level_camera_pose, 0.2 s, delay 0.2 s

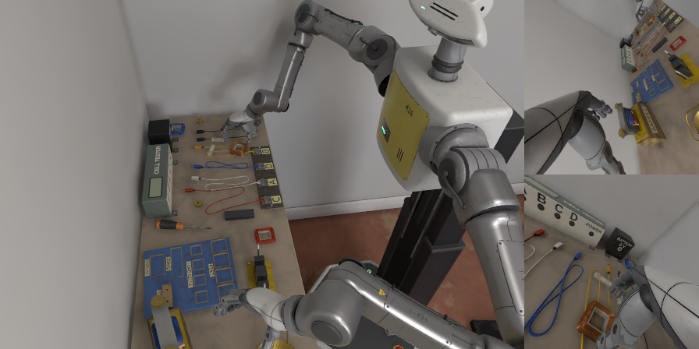R -103 1049 1245, -3 100 0, -97 -3 25, 76, tips 11 5 134, 26 97 136, 6 97 136, -11 43 71. L -32 768 322, -44 87 -25, 61 8 -79, 104, tips 9 10 133, 25 -112 135, 6 -113 135, -11 -113 131. Base. Camera 1109, 0 71 70, 100 0 0
R474762561497600500403497525076t500500500i500500500m500500500r500500500 L492692331456587475561508421104t500500500i500500500m500500500r500500500 B500500500

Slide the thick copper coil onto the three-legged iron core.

R474764561t500501500
